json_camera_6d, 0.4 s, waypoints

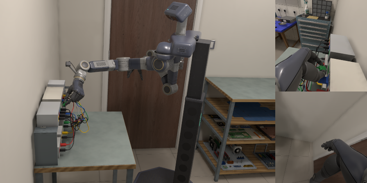R -20 -111 2239, -8 93 36, -95 -18 26, 96, tips 15 -12 123, 21 106 124, 4 106 125, -13 107 122, -28 104 102. L -383 57 1490, -60 79 -10, -57 -34 75, 4, tips 15 -34 124, 15 -62 125, 6 -45 62, -10 -43 56, -22 -42 51. Base. Camera 834, 8 -93 -36
{"right": {"position": [-0.020, -0.111, 2.239], "rotation": [-0.302, 0.319, -0.898, -0.950, -0.177, 0.256], "gripper": 0.096, "thumb": [0.015, -0.012, 0.123], "index": [0.021, 0.106, 0.124], "middle": [0.004, 0.106, 0.125], "ring": [-0.013, 0.107, 0.122], "little": [-0.028, 0.104, 0.102]}, "left": {"position": [-0.383, 0.057, 1.490], "rotation": [-0.557, -0.508, -0.657, -0.574, -0.337, 0.746], "gripper": 0.004, "thumb": [0.015, -0.034, 0.124], "index": [0.015, -0.062, 0.125], "middle": [0.006, -0.045, 0.062], "ring": [-0.010, -0.043, 0.056], "little": [-0.022, -0.042, 0.051]}, "base": [0.000, 0.000, 0.000]}

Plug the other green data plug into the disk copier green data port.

{"right": {"position": [-0.020, -0.111, 2.239], "rotation": [-0.302, 0.319, -0.898, -0.950, -0.178, 0.256], "gripper": 0.096, "thumb": [0.015, -0.012, 0.123], "index": [0.021, 0.106, 0.124], "middle": [0.004, 0.106, 0.125], "ring": [-0.013, 0.107, 0.122], "little": [-0.028, 0.104, 0.102]}, "left": {"position": [-0.383, 0.056, 1.490], "rotation": [-0.557, -0.508, -0.657, -0.574, -0.337, 0.747], "gripper": 0.000, "thumb": [0.017, -0.041, 0.122], "index": [0.016, -0.054, 0.123], "middle": [0.006, -0.046, 0.062], "ring": [-0.011, -0.044, 0.055], "little": [-0.022, -0.042, 0.051]}, "base": [0.000, 0.000, 0.000]}
